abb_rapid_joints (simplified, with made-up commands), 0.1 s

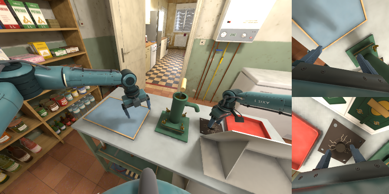R joints 99 56 -124 79 -79 65 -4, 501 -404 46, 0 1 -100, -39 92 0, 60. L joints 102 24 -107 91 102 -67 86, 497 46 145, 7 -18 -98, 38 -91 19, 110. Torso joints 441. Base. Camera 117 2 524, 80 1 -59, 2 -100 0
T_ROB_R: MoveAbsJ [99.3,56.2,-123.9,79.5,-79.0,65.4,-3.6], v10, fine, tool0;
T_ROB_R: g_MoveTo 60.3;
T_ROB_L: MoveAbsJ [101.7,24.1,-107.1,90.6,102.0,-66.9,85.8], v10, fine, tool0;
T_ROB_L: g_MoveTo 110.0;
Set_torso [441.1];
Set_base [0.0,0.0,0.0];

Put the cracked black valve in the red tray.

T_ROB_R: MoveAbsJ [95.1,55.8,-121.5,78.1,-80.5,63.9,-3.6], v200, fine, tool0;
T_ROB_L: MoveAbsJ [101.5,24.0,-107.2,90.6,101.9,-66.7,85.8], v10, fine, tool0;
Set_torso [442.5];
